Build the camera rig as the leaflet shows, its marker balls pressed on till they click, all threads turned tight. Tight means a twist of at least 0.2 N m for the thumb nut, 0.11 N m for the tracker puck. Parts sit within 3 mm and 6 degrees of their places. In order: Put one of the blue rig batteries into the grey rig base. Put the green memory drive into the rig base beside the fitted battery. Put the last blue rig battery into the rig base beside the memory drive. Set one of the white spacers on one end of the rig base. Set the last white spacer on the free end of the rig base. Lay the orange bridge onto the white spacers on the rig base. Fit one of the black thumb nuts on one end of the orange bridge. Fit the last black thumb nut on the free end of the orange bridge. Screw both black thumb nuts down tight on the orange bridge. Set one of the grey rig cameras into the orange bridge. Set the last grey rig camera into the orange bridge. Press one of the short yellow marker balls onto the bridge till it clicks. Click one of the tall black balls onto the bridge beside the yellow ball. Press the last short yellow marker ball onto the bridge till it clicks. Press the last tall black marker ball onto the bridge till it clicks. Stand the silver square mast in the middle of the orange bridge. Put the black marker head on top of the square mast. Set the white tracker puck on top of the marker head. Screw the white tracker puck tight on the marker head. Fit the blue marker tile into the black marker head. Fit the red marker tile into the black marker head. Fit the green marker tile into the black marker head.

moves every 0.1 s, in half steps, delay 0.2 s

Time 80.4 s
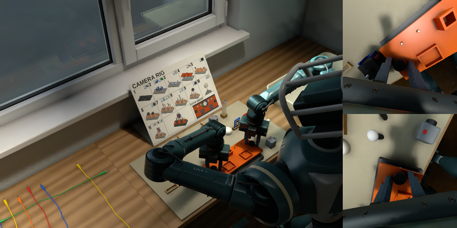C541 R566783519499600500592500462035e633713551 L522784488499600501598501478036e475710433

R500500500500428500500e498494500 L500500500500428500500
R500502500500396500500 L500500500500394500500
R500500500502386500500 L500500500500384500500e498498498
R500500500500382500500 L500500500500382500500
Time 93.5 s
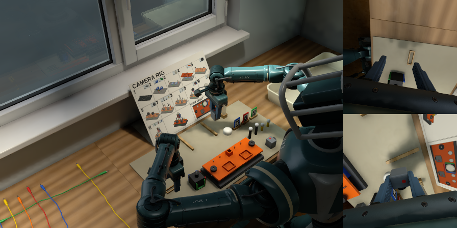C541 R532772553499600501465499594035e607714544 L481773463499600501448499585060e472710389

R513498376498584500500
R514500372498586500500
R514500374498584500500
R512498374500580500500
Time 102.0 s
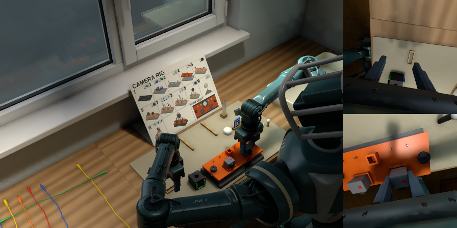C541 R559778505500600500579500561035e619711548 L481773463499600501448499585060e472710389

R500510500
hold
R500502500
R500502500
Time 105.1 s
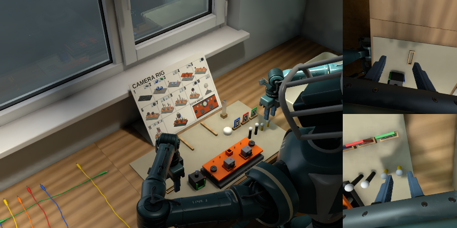C541 R593782560499600500579501561032e666715546 L481773463499600501448499585060e472710389

R496516499
R498530500
R500536500
R500528500
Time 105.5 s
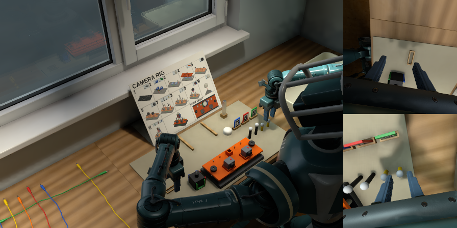C541 R593786560499600500579501561032e666716546 L481773463499600501448499585060e472710389

R500516500500500500475
R500506500
hold
hold
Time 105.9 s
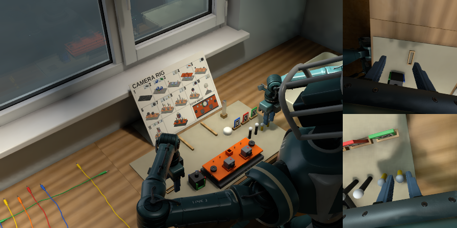C541 R593790560499600500579501561018e665718547 L481773463499600501448499585060e472710389

R500498500
R500482500
R498460498
R490436490
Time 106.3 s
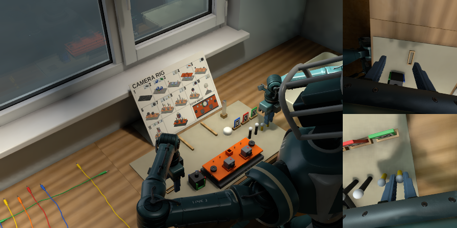C541 R593787560499600500579501561015e665717547 L481773463499600501448499585060e472710389

R478424479e491470502
R459430461e470466508
R443450441500500500500
R428472426
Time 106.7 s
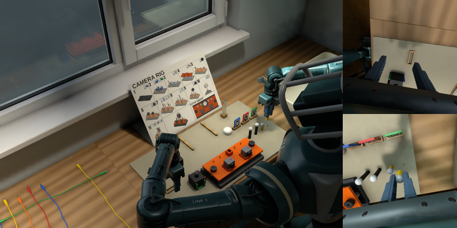C541 R588774555499600500579501561015e663712547 L481773463499600501448499585060e472709389

R414486413
R407492405
R409496408e393488504
R417502416e398490497
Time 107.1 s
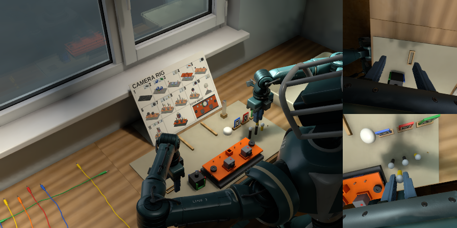C541 R568769534500600501579500561015e645709550 L481773463499600501448499585060e472709389

R431508429e414496492
R456518454
R482526480
R495518497
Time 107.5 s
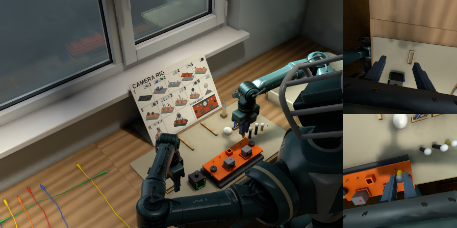C541 R556771522500600500580500561015e626708549 L481773463499600501448499585060e472710389

hold
hold
hold
hold
R502504498
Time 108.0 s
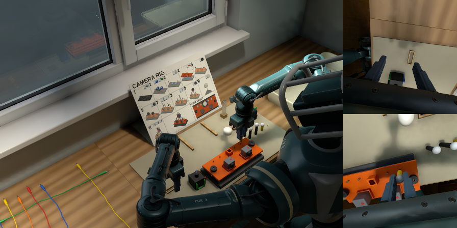C541 R555774521500600500580500561015e625709549 L481773463499600501448499585060e472710389

R502510498
R500512500
R500510500
R500510500
R500512500
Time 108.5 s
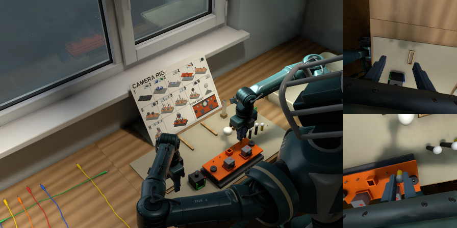C541 R555776521499600500580500561015e625710549 L481773463499600501448499585060e472710389

R500512500
R500510500
hold
hold
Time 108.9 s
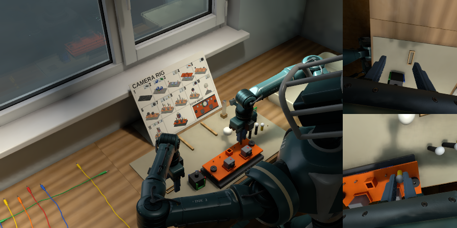C541 R555778521499600500580500561015e625711549 L481773463499600501448499585060e472709389

R500512500
R500520500
R500526500
R502530500
hold
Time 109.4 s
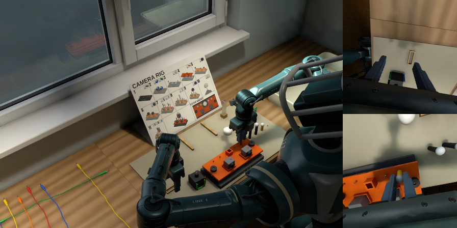C541 R555778521499600501580500561015e624712549 L482773463499600501448499585060e472709389

R502526498
R502514498
R502500498
R502498498
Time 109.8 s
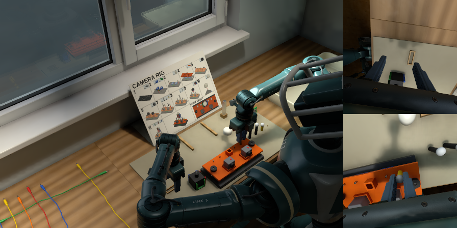C541 R555778521499600501580501561015e625712549 L482773463499600501448499585060e472710389

hold
hold
hold
R502498500500500498515 L500500500
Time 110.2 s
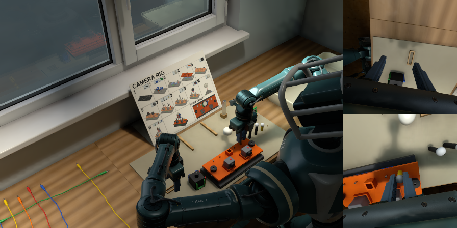C541 R555778521499600500580501561015e625712549 L481773463499600501448499585060e472710389

hold
hold
hold
R500498500
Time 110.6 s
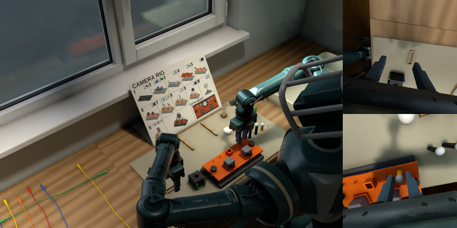C541 R556778521500600501580500561030e625711549 L481773463499600501448499585060e472709389

R500484500
R500470500
R504458503
R510452512
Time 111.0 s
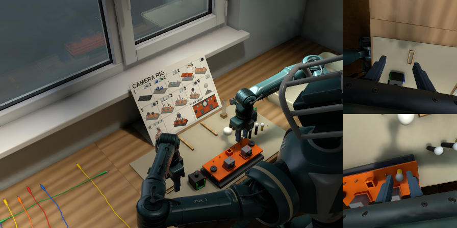C541 R556775521500600501580500561030e625710549 L481773463499600501448499585060e472709389

R529466537
R547488559
R562506576e578506506
R569518582e585506501
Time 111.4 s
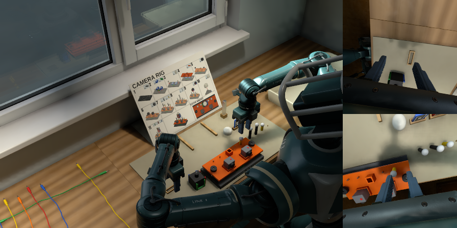C541 R563768531500600501580500561030e634707550 L481773463499600501448499585060e472710389

R565526579
R555530569
R536530544
R516526520
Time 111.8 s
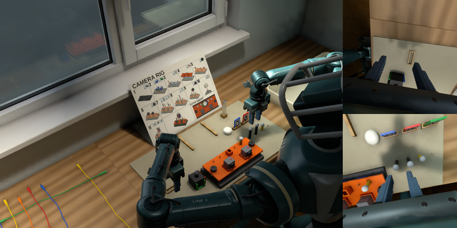C541 R575772545499600500579500561030e650710550 L481773463499600501448499585060e472710389

R505514505
hold
hold
hold
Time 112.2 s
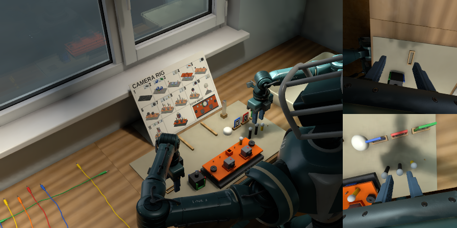C541 R577776548499600500580500561030e652712550 L481773463499600501448499585060e472710389

R498508500
R498518500
R500530500
R500536500
R500530500
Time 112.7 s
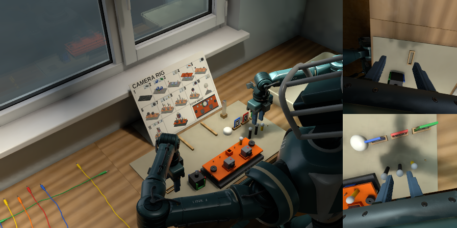C541 R577779548500600500580500561030e652713550 L481773463499600501448499585060e472710389

R500518500500500500476
R500506500
R500502500
hold
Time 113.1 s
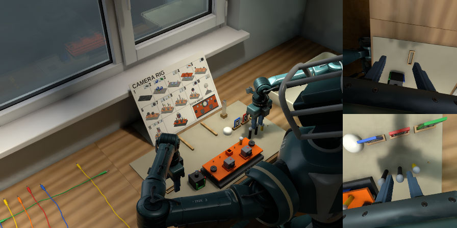C541 R577784548500600500580500561025e651715550 L481773463499600501448499585060e472710389

hold
hold
R500498500
R500484500
R498464500
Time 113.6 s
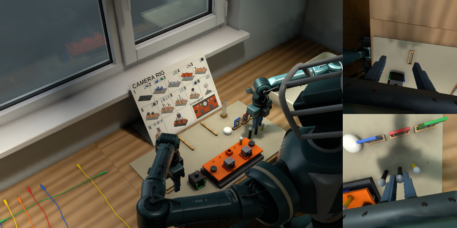C541 R577784548500600500580500561015e651715550 L481773463499600501448499585060e472710389

R495436495
R492416490
R484414480e486456497
R472424468e474458499
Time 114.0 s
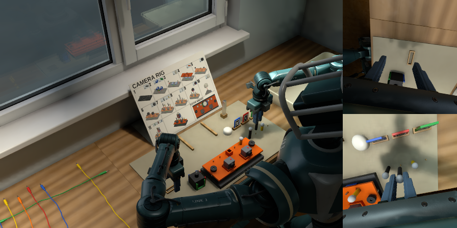C541 R576771547499600501580500561015e651711550 L481773463499600501448499585060e472710389

R458444455
R447464442
R433482429
R425494419
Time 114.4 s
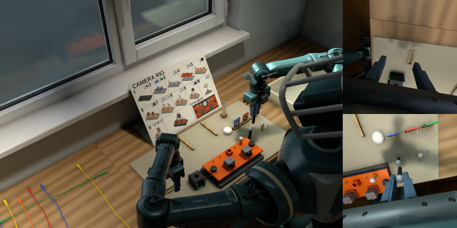C541 R568759537500600501579500561015e642703550 L481773463499600501448499585060e472709389

R422504414
R430512422
R450524445
R472534470
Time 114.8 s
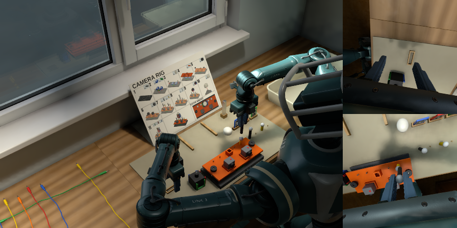C541 R552759520500600501580499561015e622702547 L481773463499600501448499585060e472709389

R488540487e488512500
R498538498
R502522500
hold
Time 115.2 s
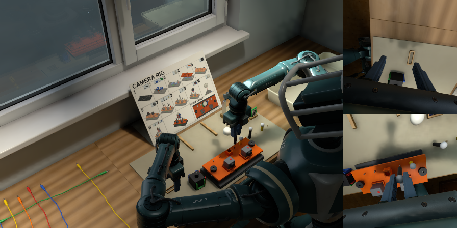C541 R548768516500600501580500561015e617705546 L481773463499600501448499585060e472709389

R500500502
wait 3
R500502500
R500506498
R500510498
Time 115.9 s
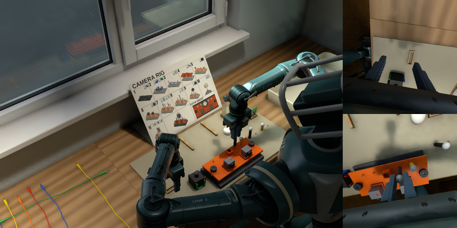C541 R548768516500600501580500561015e617705547 L481773463499600501448499585060e472709389

R500512500
R500512500
R500510500
R500510500
